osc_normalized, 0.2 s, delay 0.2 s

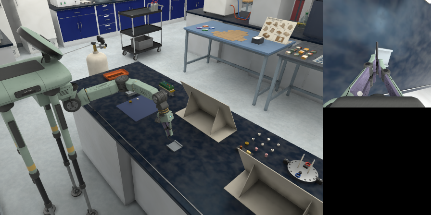R 599 -562 76, 6 -32 -95, 16 -93 33, 4. Base. Camera -172 -1371 1027, 54 63 -56, 75 -66 0

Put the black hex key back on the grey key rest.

[-0.006, -0.025, -0.038, 0.006, -0.010, -0.062, 1.00, 0.000, 0.000, 0.000]
